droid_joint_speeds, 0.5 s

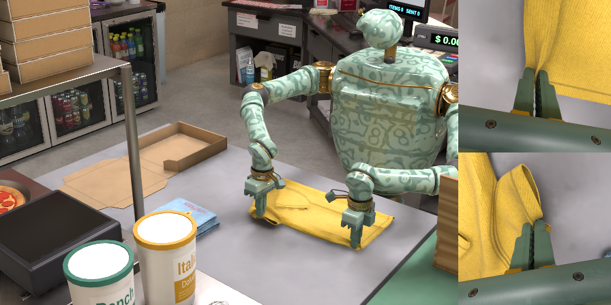R joints 100 23 -105 68 121 -90 -14, 605 -169 890, 3 -1 -100, 100 -9 3, 3. L joints 76 22 -69 77 106 -118 -5, 566 131 869, 1 0 -100, -100 7 -1, 5. Torso joints 290. Base. Camera 1872 635 1810, -73 -53 -43, -58 81 -1

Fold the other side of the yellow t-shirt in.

[0.20, 0.21, -0.03, 0.57, -0.12, 0.03, 0.35, 1.00, 0.00, 0.12, 0.00, 0.29, -0.07, 0.03, 0.14, 1.00, 0.000, 0.000, 0.000, 0.000]
